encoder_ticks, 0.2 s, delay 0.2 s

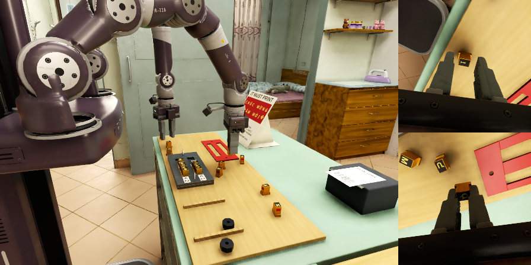R joints -23 47 20 73 -1 39 34, 499 -3 72, 1 -1 -100, 17 99 -1, 17. L joints 6 18 40 120 1 3 -76, 305 216 65, -1 0 -100, 94 35 -1, 32. Torso joints 687. Base. Camera 204 -662 375, 25 91 -32, 97 -26 0
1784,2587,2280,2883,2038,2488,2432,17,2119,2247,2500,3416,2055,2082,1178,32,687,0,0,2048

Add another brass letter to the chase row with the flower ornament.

1711,2460,2346,3032,2037,2406,2040,0,2119,2248,2500,3416,2055,2082,1178,32,687,0,0,2048
